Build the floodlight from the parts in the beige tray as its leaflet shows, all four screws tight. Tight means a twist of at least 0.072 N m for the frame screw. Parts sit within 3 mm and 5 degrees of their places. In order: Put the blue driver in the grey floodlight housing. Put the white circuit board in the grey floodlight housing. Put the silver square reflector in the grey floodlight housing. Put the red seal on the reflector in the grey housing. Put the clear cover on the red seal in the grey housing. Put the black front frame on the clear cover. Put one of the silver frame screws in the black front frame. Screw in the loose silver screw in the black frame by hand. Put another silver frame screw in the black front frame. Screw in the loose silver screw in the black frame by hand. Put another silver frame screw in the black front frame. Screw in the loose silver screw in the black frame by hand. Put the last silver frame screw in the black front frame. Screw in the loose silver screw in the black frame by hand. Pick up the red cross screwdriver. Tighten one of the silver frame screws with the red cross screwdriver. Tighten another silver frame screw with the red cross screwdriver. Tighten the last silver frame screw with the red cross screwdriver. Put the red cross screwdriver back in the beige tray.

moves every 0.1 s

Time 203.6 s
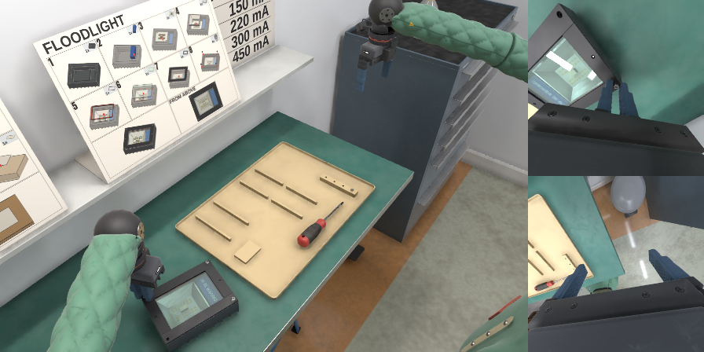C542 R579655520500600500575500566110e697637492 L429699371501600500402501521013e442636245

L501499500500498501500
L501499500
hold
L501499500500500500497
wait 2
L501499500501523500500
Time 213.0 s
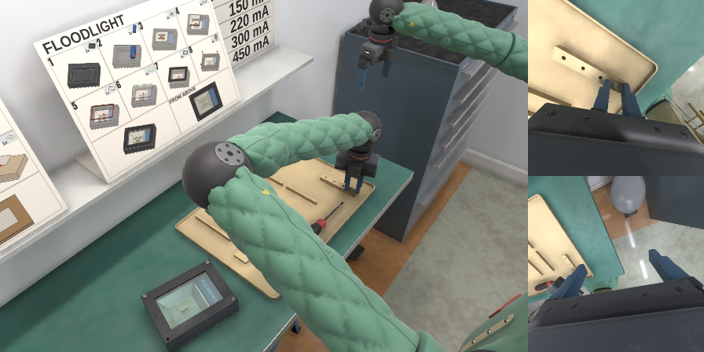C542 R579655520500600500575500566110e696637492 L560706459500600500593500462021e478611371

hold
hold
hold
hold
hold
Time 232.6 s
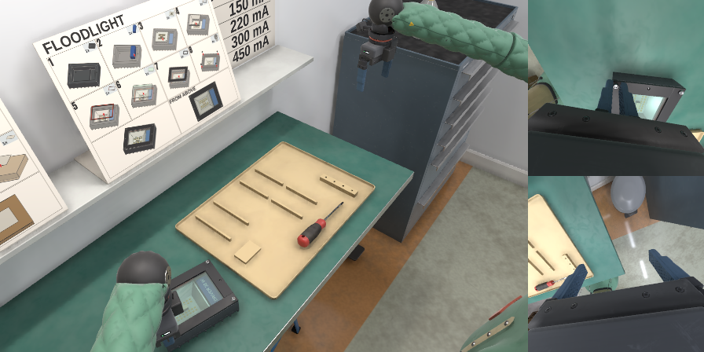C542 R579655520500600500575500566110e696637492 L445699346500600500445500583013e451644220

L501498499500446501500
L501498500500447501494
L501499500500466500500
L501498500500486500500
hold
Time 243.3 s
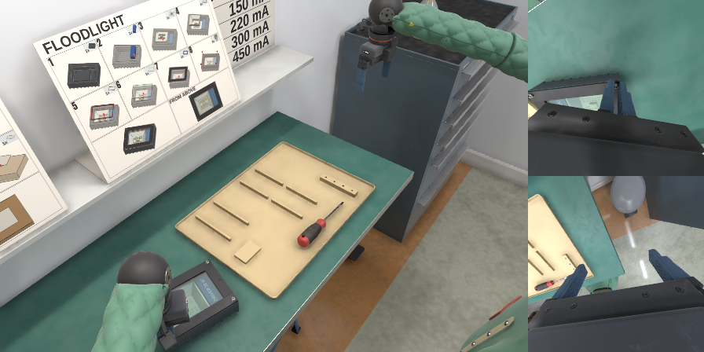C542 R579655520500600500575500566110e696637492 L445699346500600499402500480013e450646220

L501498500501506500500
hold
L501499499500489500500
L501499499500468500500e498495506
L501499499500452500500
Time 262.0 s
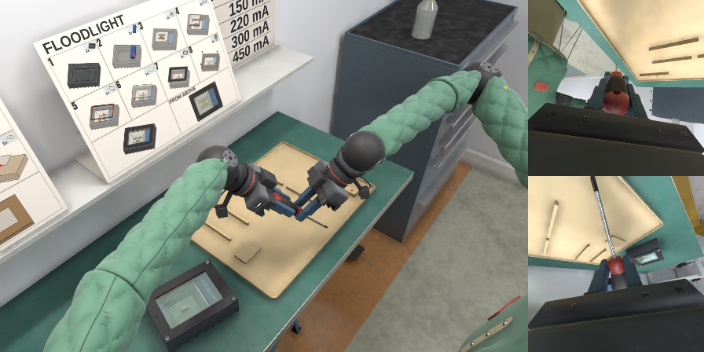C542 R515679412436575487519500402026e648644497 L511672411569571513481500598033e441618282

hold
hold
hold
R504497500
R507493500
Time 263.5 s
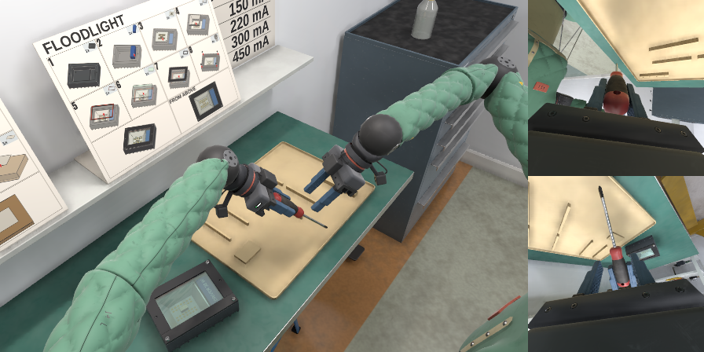C542 R523670414436576487519500402050e657640497 L511672411569571513481500598033e441618282

L494494497499497504500
L488491495498495507500
L481488493497493511500
L473484490496491515500e510474488
L468481488494489517500e513469488
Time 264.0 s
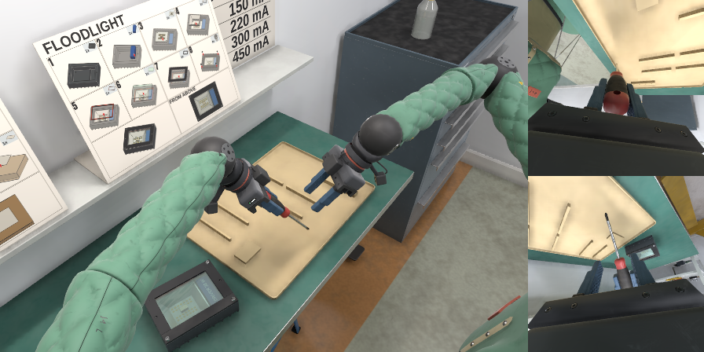C542 R523670414436576487519500402050e657640497 L502667408555582517470500595033e444610276

L465479487493487519500e515468490
L462479485491486520500e516468493
L461482484490486519500e516470497
L460487483489487518500e509483500
L459495482490486516500e502497501
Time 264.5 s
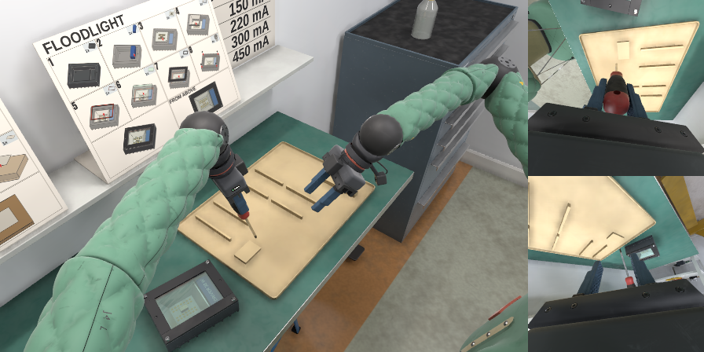C542 R523670414436576487519500402050e657640497 L481658400520597512447500585033e451595269

L458501482491486513500
L464504484492488510500
L472504487493491508500e497503505
L482503491495494505500e494509506
L491502495497496503500e494510506
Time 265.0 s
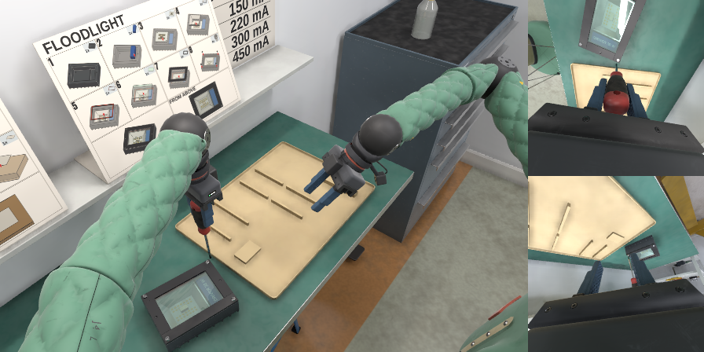C542 R523670414436576487519500402050e657640497 L463661393502600501431500573033e451596266

L497500498
L500499499
hold
hold
hold
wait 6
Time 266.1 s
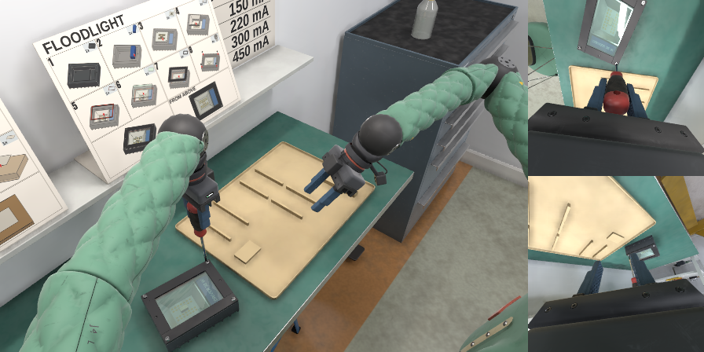C542 R523670414436576487519500402050e657640497 L461661392500600500430500572033e450598266

L502499501500490500500
L503501502500481500500
L503502502500479501500
L502502501500480501500
L501502500500488500500e501496508
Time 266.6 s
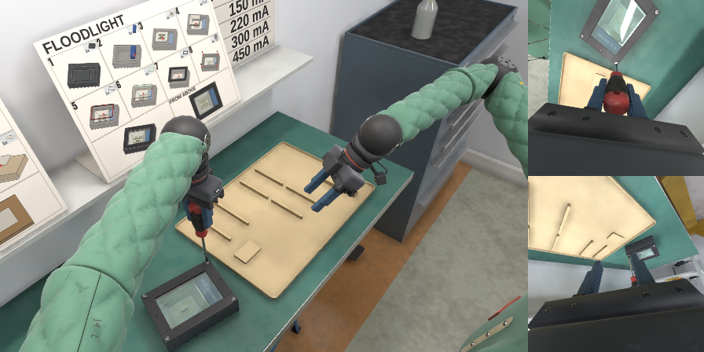C542 R523670414436576487519500402050e657640497 L462663393500600500412500548033e451596267

L501502500500500500500
L501502500500523501500
L501502500500544500500e491515506
L500502499500554500500
L500502499501556500500e491518504
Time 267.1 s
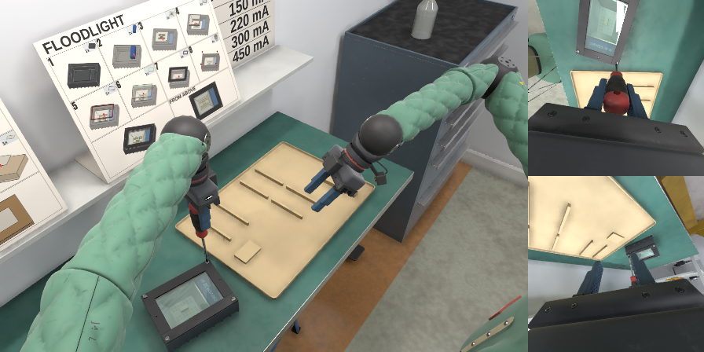C542 R523670414436576487519500402050e657640497 L462663393500600499448501585033e449600267

L500502499501556500500
L501501500501556500500e492516505
L501501500500556500500
L501501500500557500500e493514506
L500501500501556500500
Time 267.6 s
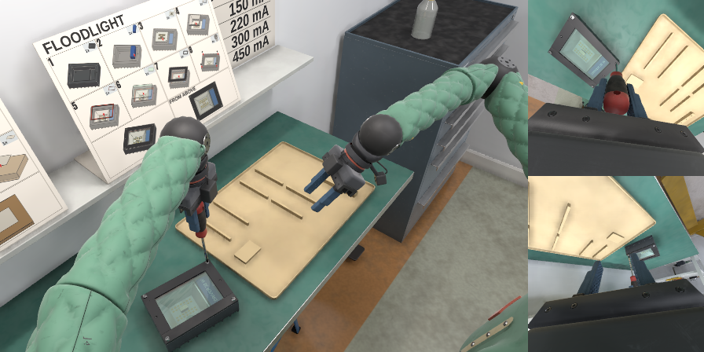C542 R523670414436576487519500402050e657640497 L462663393500600499548501587033e446607267

L501501500501555500500e493514505
L501501500501556500500
L501501501500556500500e494513507
L501501501500558500500
L501501501501557500500e495512506
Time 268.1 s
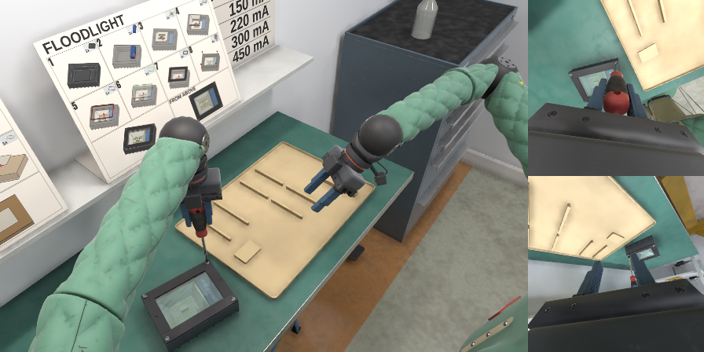C542 R523670414436576487519500402050e657640497 L461663393500600499600500501033e443614268

L501501500501555500500
L502501500501555500500e495512506
L501501501500557500500
L501501501500557500500e495513507
L502501500501557500500e496512505
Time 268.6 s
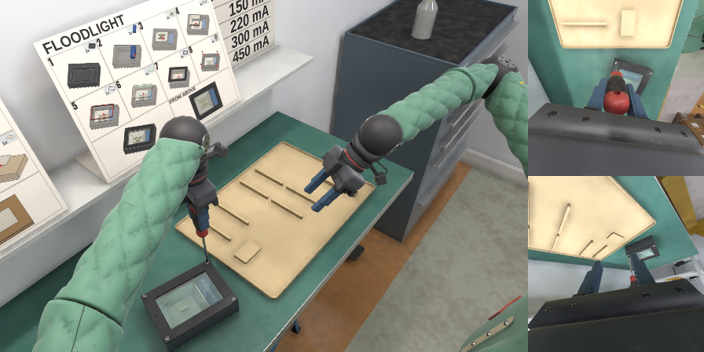C542 R523670414436576487519500402050e657640497 L461663393500600499551499414033e441619269

L502501500501556500500
L502501500500553500500e496510506
L501501500500533500500
hold
hold
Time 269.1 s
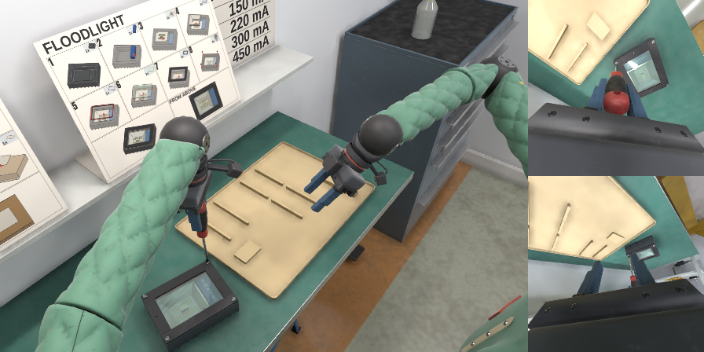C542 R523670414436576487519500402050e657640497 L461663393500600500483500401033e440622270

hold
L501501500500495500500
L501500500500489500500
L502497500500491500500
L502493499500496500500
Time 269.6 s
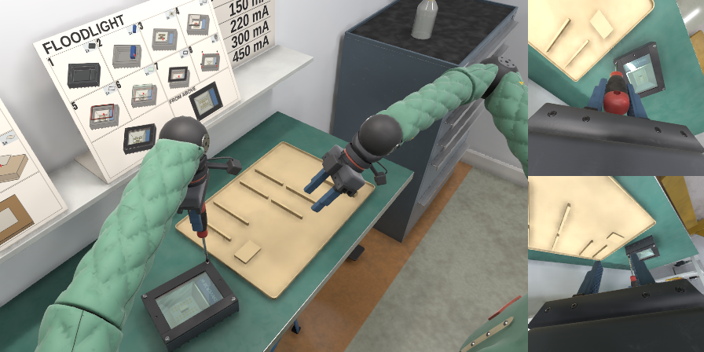C542 R523670414436576487519500402050e657640497 L461663393500600500494500400033e440622270

L501491498500494500500
L500492495500486500500e501497499
L498492490500473500500e503493494
L497491485500461501500e503495489
L496492482500452501500e503497486
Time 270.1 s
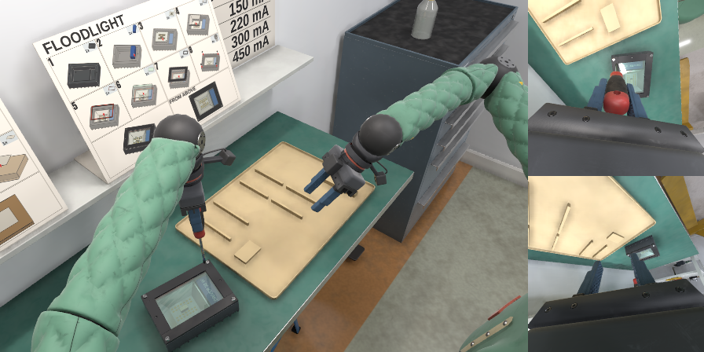C542 R523670414436576487519500402050e657640497 L460659389500600500533500406033e441619265

L495495479500447500500e503499484
L494496479500446500500e503499483
L494498479500447500500e503501483
L495498479500447500500e504501483
L495498478500446500500e504501483
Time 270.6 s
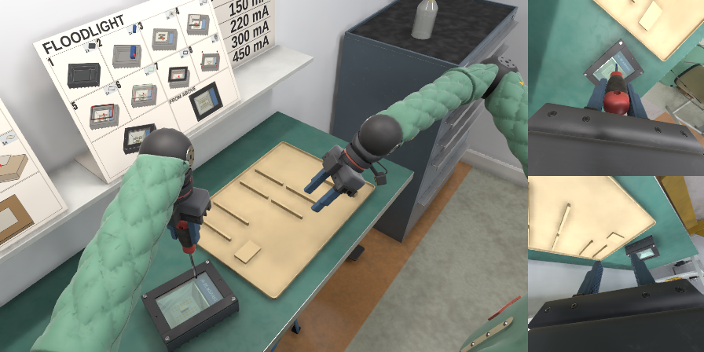C542 R523670414436576487519500402050e657640497 L456659378500600500598500478033e444619253

L494498478499445500500e504501483
L494498478500447500500e504502484
L495499478500445500500e504504483
L495498479500446500500e504504484
L494498479500447500500e504505485
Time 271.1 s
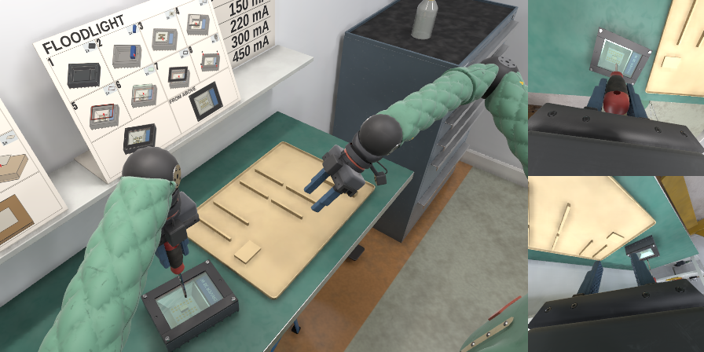C542 R523670413436576487519500402050e657640497 L452659366500600500568500573033e447621240

L494498478500446500500e505505483
L495498478500446500500e505505485
L495499479499446500500e504507485
L495500479500446500500e504508486
L494502479500446500500e504509485
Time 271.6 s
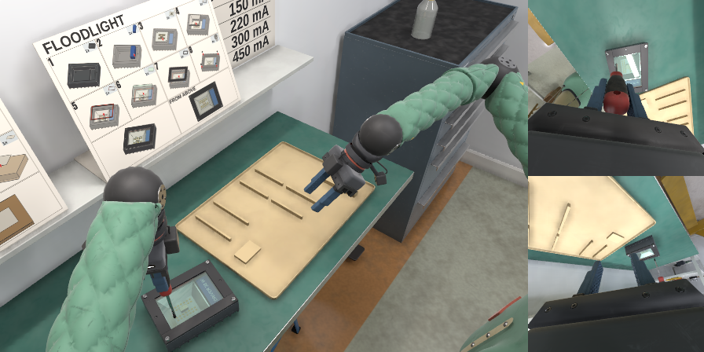C542 R523670414436576487519500402050e657640497 L448659354500600500472500596033e450625229

L495502480500449500500e504509486
L496502483500456500500e503509489
L498501488500468500500e502506494
L500500493499480500500
L501499496499491500500
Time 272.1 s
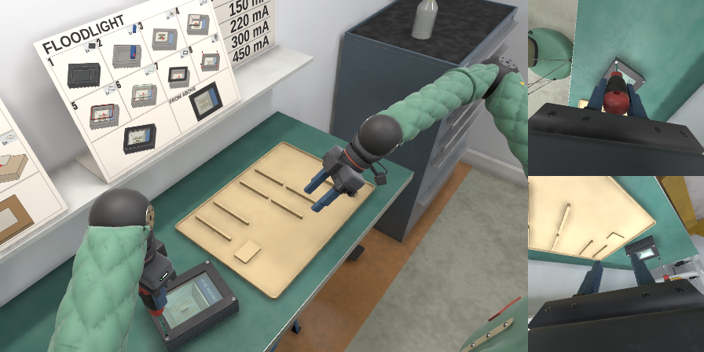C542 R523670413436576487519500402050e657640497 L446661346500600500416500554033e452630222

hold
hold
L501498500500500501500
hold
hold
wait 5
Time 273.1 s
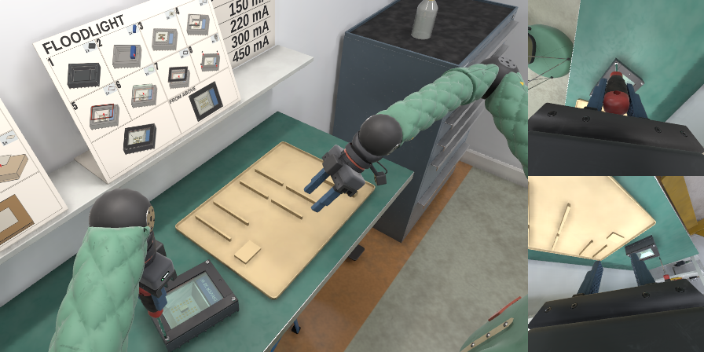C542 R523670414436576487519500402050e657640497 L445661346500600500415500552033e452630222

L502499501500493500500
L502500502500487500500
L502501502500486500500
L502502501500487500500
L502503500500491500500
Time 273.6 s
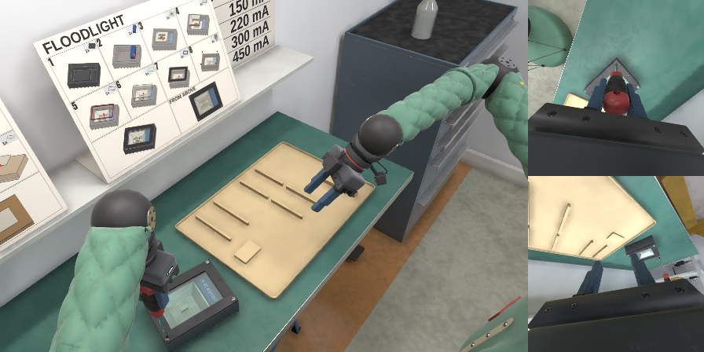C542 R523670414436576487519500402050e657640497 L446663346500600500406500534033e452630223

L501502500501501500500
L501501500501523500500e499499502
L501501500500543500500
L501501500500553500500
L501501500500555500500e498502502
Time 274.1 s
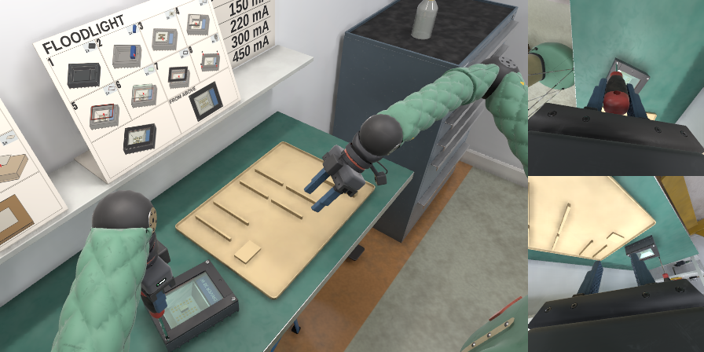C542 R523670414436576487519500402050e657640497 L446663346500600499435500576033e452631223

L501501499501554500500
L501501500501555500500
L501500500500555500500e498501503
L501501501500555500500
L501501501501554500500
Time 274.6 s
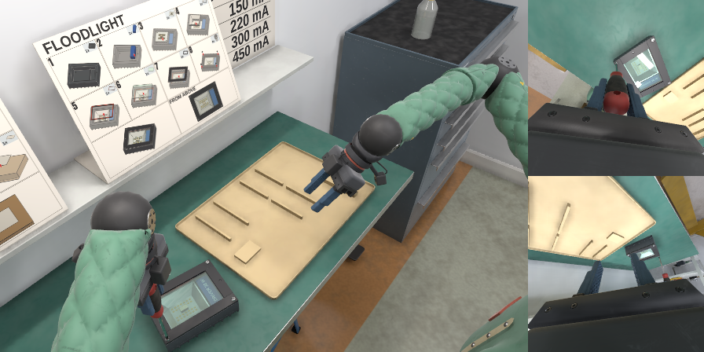C542 R523670413436576487519500402050e657640497 L445663346500600499531501595033e451632223

L501500500501555500500e498502503
L501500500501553500500
L501501501501554500500
L501501501500555500500e498500505
L501500501500555500500
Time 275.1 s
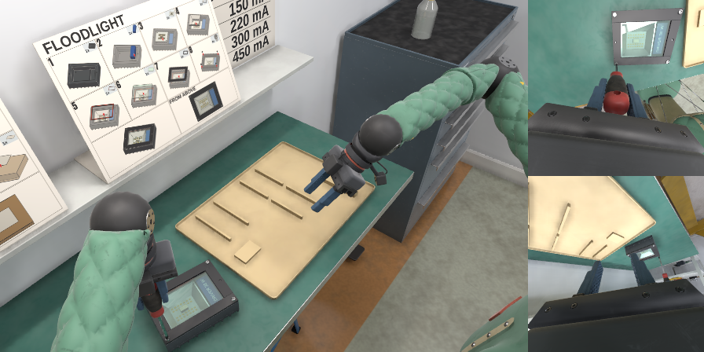C542 R523670413436576487519500402050e657640497 L445663346500600500598500522033e451634223

L502500501501555500500
L502500501501554500500e498501503
L502500501501555500500
L502500501500555500500
L502500501500555500500e498500504
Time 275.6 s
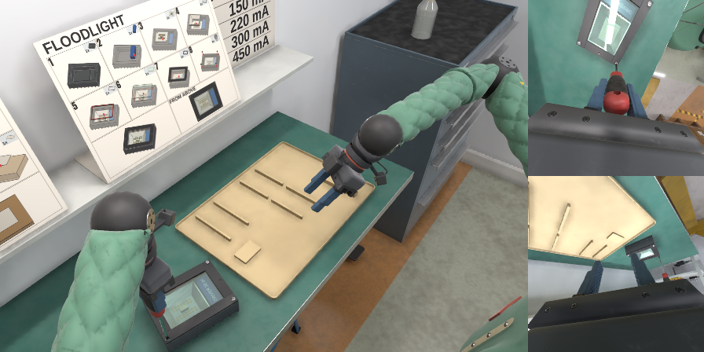C542 R523670413436576487519500402050e657640497 L445663346500600500569500428033e450635224

L502501501500555500500
L502501500501552500500
L502501500501531500500
hold
L502501501500503500500
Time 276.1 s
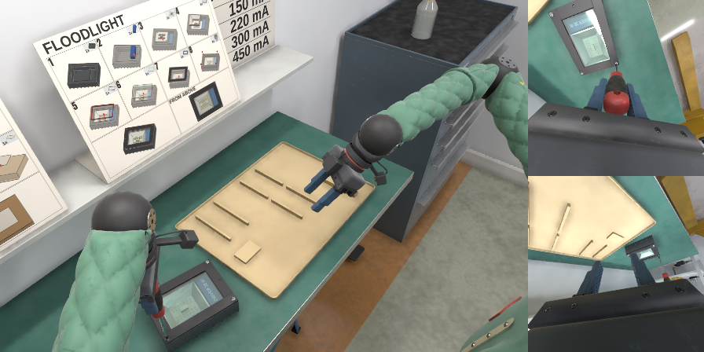C542 R523670413436576487519500402050e657640497 L445663346500600500508500400033e450636224

hold
hold
L502500500501523499500e499499503
L502500500501544499500
L502501500500535500500
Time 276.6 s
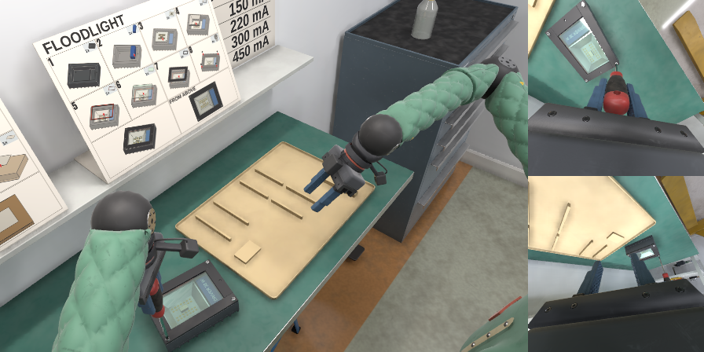C542 R523670414436576487519500402050e657640497 L445663347500600500476500403033e450636224

L502501500500515500500
hold
hold
L502500500500495500500
L502500500500489500500
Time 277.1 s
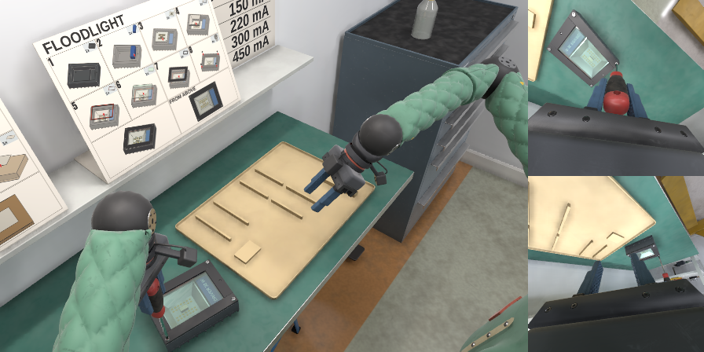C542 R523670414436576487519500402050e657640497 L445663347500600500467500406033e450637224

L502496500500492499500e499496503
L501492500500496499500e499494504
L501491501500493500500e499493504
L501493503500486500500
L499494504500473500500
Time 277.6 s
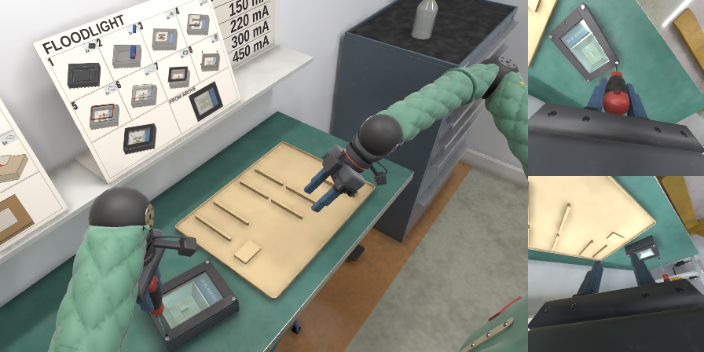C542 R523670413436576487519500402050e657640497 L445661347500600500485500401033e450635224

L497493506500461500500
L496493507500454500500e497491510
L496494508500450501500e498487511
L496495509500449501500
L495496510500448500500
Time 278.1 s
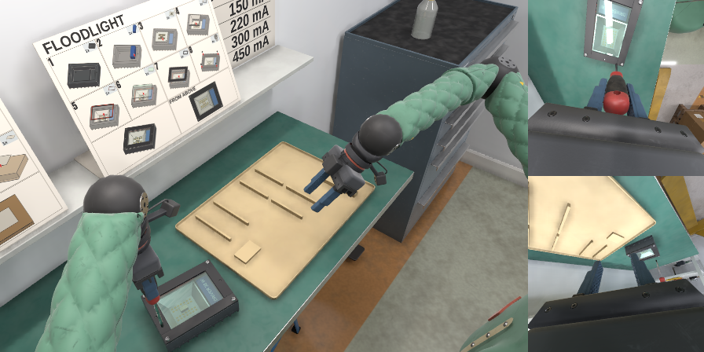C542 R523670413436576487519500402050e657640497 L442659351500600500566500425033e449630228

L494498510500448500500e496491513
L494499510500447500500e497489512
L494498510500447500500e497490513
L494498509500449500500e498489513
L495498509500449501500e498489513
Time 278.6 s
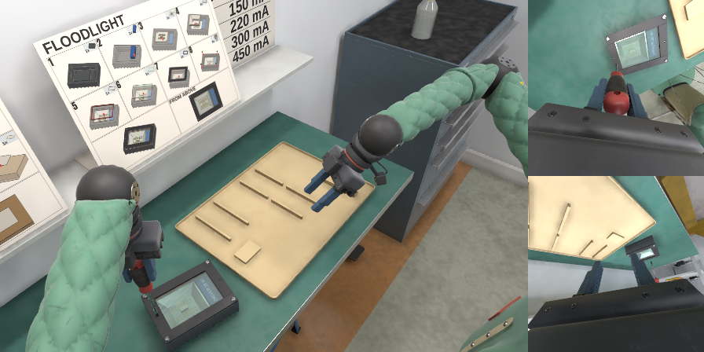C542 R523670414436576487519500402050e657640497 L438659357501600500599499514033e448626233

L495497510500447501500e497490514
L494497510500447500500e497490514
L494498510500449500500e498490513
L495499510500449500500e498490513
L495499510501448501500e498491513
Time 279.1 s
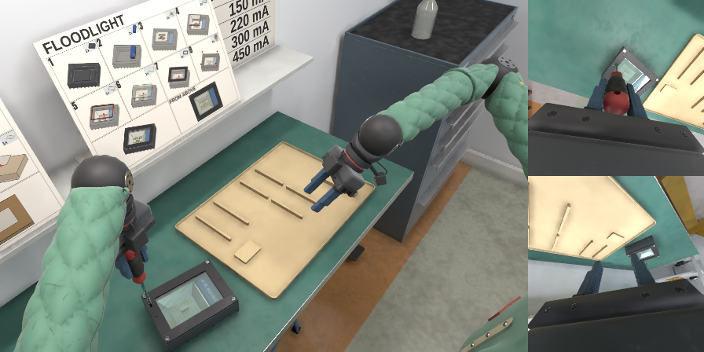C542 R523670414436576487519500402050e657640497 L434659362500600500543500590033e448620238

L495499509500448501500e499488513
L495500509500448500500e499489514
L494500509500448500500e499489513
L494501509500448500500e498491515
L495501509500451501500e499490514
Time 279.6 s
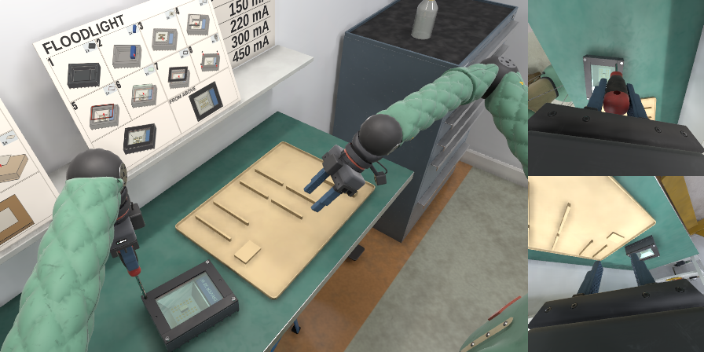C542 R523670414436576487519500402050e657640497 L431660368501600500447501585033e448615243

L496502508500457501500e499491513
L498500506500468500500e499493511
L499499503501480500500e499495509
L500499501501491501500
L502498500500497500500
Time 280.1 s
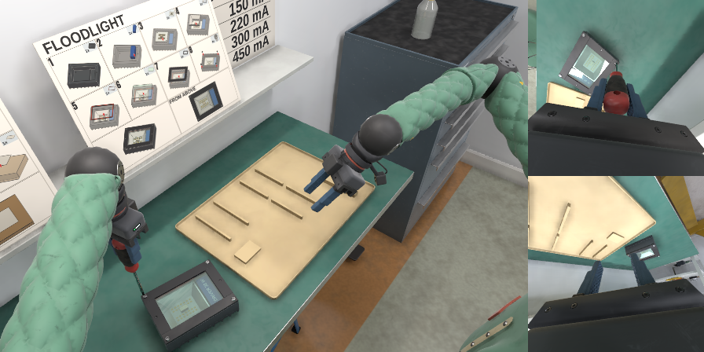C542 R523670414436576487519500402050e657640497 L429661370500600500412500548033e449612245

hold
hold
L501498500
hold
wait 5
L501498500500493501500
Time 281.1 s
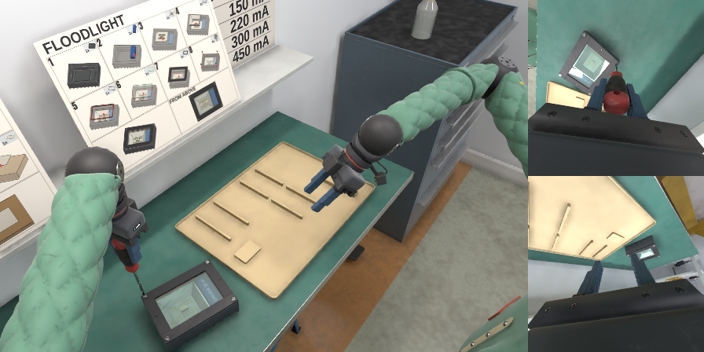C542 R523670414436576487519500402050e657640497 L429661371500600500412500547033e449612245

L501499501500485501500
L501501501500482500500
L501502500500483500500
L502502500500490500500
L502502500500501500500
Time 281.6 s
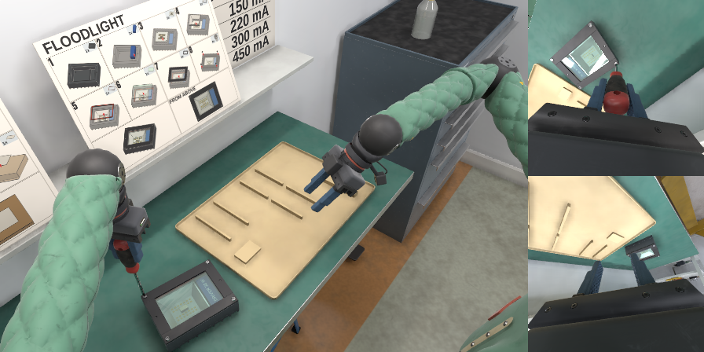C542 R523670414436576487519500402050e657640497 L429663371500600500402500522033e449612246

L501501499500523500500e497503506
L501501499500544500500
L501501499500553501500e496506506
L500501500500556500500
L500501500500555500500e495508506
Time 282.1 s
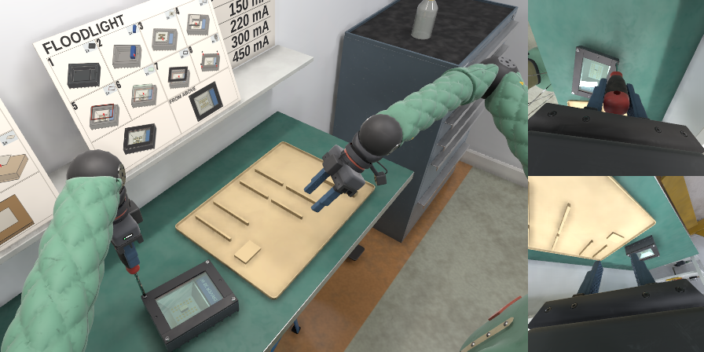C542 R523670413436576487519500402050e657640497 L429663371501600500445500584033e447615246

L501500500500554501500
L501500500500554501500e496506505
L501500500500555501500
L501500500500555501500e496507505
L501500500501554500500e497505505
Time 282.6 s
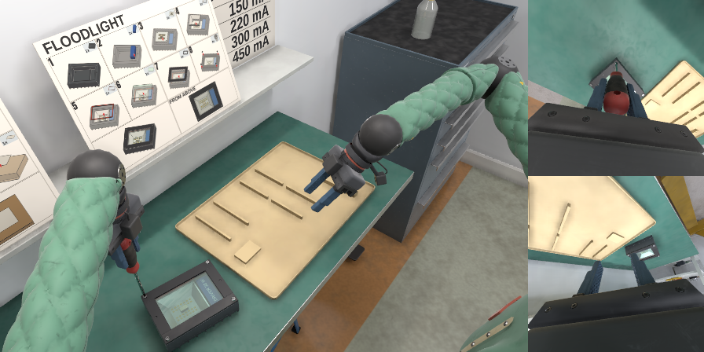C542 R523670414436576487519500402050e657640497 L429663371500600500543500590033e446619246

L501500500500555500500
L501500500500555500500e496506506
L501500500501555500500
L501500500501556500500e497505505
L502500500500554500500
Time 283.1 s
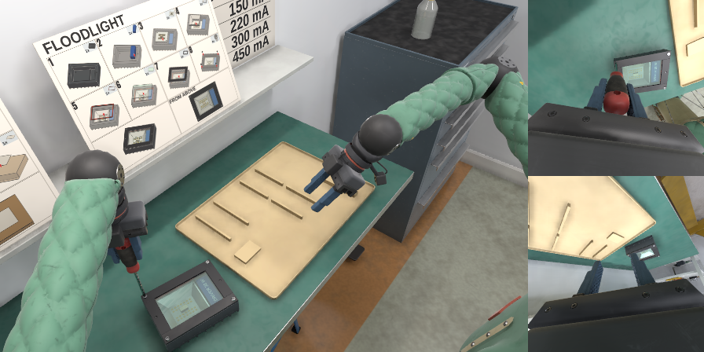C542 R523670413436576487519500402050e657640497 L428663371501600500600499507033e445622246

L502500500500554501500
L502500500500556500500e496507506
L501500500500554500500e497504506
L502500500500554500500e497504506
L502500500500555500500
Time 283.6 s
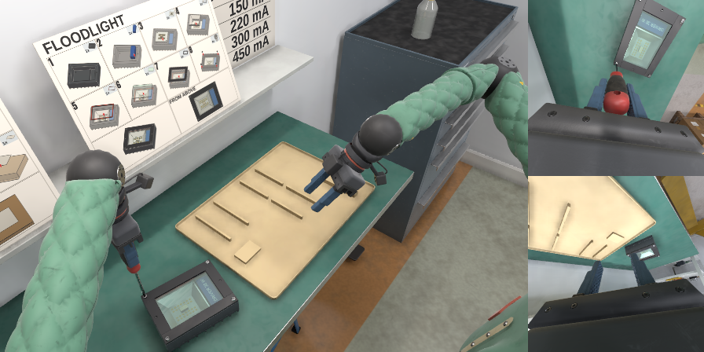C542 R523670414436576487519500402050e657640497 L428663371500600500557500418033e444625246

L502500500500551500500e497504506
L502500500500531500500
hold
L501500500500502500500
hold
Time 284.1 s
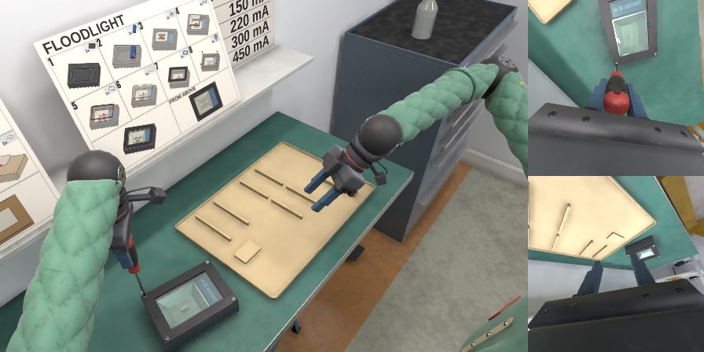C542 R523670413436576487519500402050e657640497 L429663371500600500512500401033e443626246

hold
L502500500500522501500
L502500500500543501500e498502505
L502500500500535500500
L501500500500514500500
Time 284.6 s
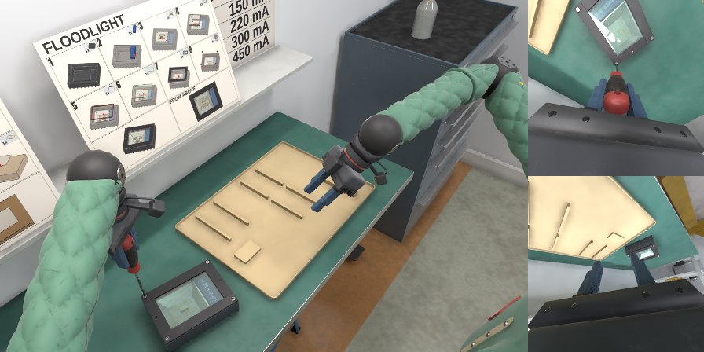C542 R523670414436576487519500402050e657640497 L429663371500600500471500404033e443627246

hold
hold
L502500499500523501500
L502500499500544501500e497505506
L501500500500536500500
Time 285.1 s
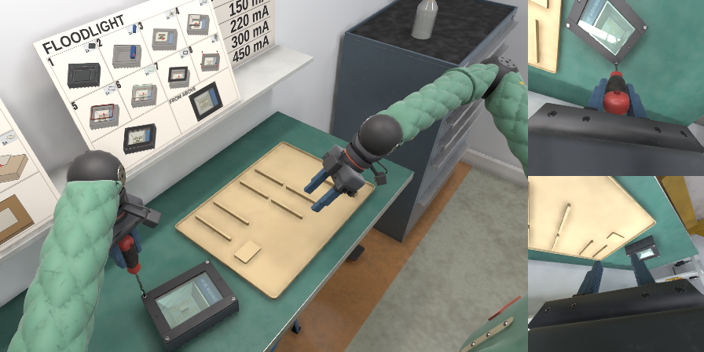C542 R523670414436576487519500402050e657640497 L429663371500600501441501419033e443628246

L501500500499516500500
hold
hold
L502500499500494501500
L501499499500489501500
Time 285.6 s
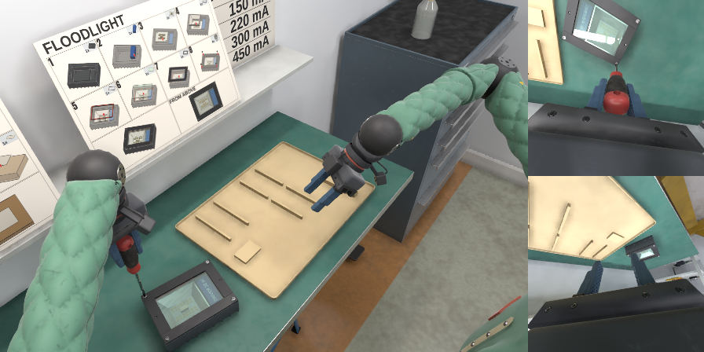C542 R523670414436576487519500402050e657640497 L429663371500600500434500425033e443628247

L501496499500491500500
L502492500
L504491500499494501500e500493507
L507492500499486501500e500493506
L511493499500474500500e500495504
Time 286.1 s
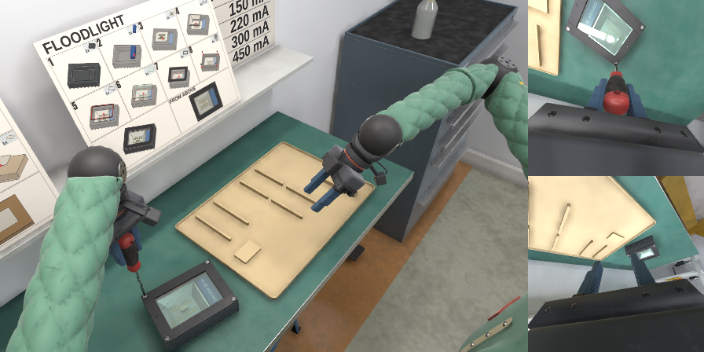C542 R523670414436576487519500402050e657640497 L430661371500600500448499414033e443627247

L514492499500463500500e500495504
L517493499500456500500e501494503
L520495499500453500500e501493503
L521496499500451500500e501493502
L521497499500451500500e501494503
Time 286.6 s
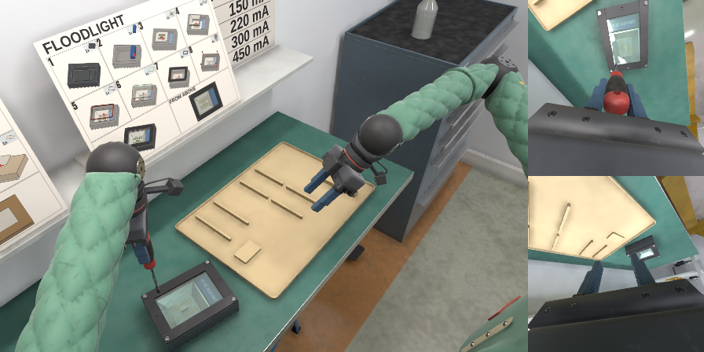C542 R523670414436576487519500402050e657640497 L439659370500600500528500404033e445623245

L520498499500450500500e501494503
L521498499500450500500e501493503
L521498499500450500500e501492503
L521498499500450500500e501493503
L521498499500451499500e501494503
